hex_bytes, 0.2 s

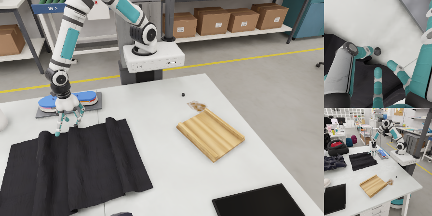R -432 709 716, 0 100 0, 100 0 4, 42, tips 0 -29 147, 112 -37 129, 17 24 147, -17 24 147, -111 -36 131. Base. Camera 765, 1 66 75, 100 -2 0

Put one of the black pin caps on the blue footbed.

7FF7FC8E4800800800C8B80081E8008008008007F07E98018107EA801800800800800800800
